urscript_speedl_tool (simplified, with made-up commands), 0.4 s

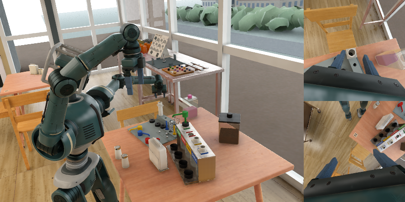R -92 337 976, 0 100 0, 30 0 95, 110. L 1 766 1931, 3 83 55, 100 0 -6, 54. Base. Camera 1804, -3 38 92, 100 8 0

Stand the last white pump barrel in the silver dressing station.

right: speedl(in_tool([0.000, 0.000, 0.000, 0.00, 0.00, 0.00]), a=5)
right: rq_move(0)
left: speedl(in_tool([-0.007, -0.012, 0.075, 0.02, -0.01, -0.03]), a=5)
left: rq_move(130)
set_base([0.000, 0.000, 0.000])
